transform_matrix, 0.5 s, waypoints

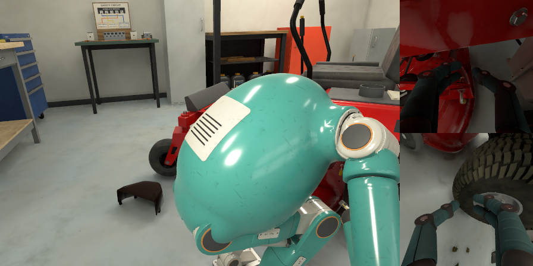R 400 -123 287, 74 36 -57, 64 -15 75, 25, tips 0 -22 145, 12 20 146, -12 20 146. L 694 224 350, 64 54 -55, 55 -82 -17, 19, tips 0 19 145, 12 -17 146, -12 -18 147. Base. Camera -384 -629 947, 30 88 -37, 94 -33 -3
right matrix: -0.182 0.644 0.743 0.400 0.923 -0.150 0.355 -0.123 0.340 0.751 -0.567 0.287; gripper: 0.025; thumb: 0.000 -0.022 0.145; index: 0.012 0.020 0.146; middle: -0.012 0.020 0.146
left matrix: 0.541 0.546 0.640 0.694 0.187 -0.820 0.541 0.224 0.820 -0.174 -0.546 0.350; gripper: 0.019; thumb: 0.000 0.019 0.145; index: 0.012 -0.017 0.146; middle: -0.012 -0.018 0.147
base: 0.000 0.000 0.000

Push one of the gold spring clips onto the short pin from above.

left matrix: 0.541 0.546 0.640 0.698 0.187 -0.820 0.541 0.227 0.820 -0.174 -0.546 0.342
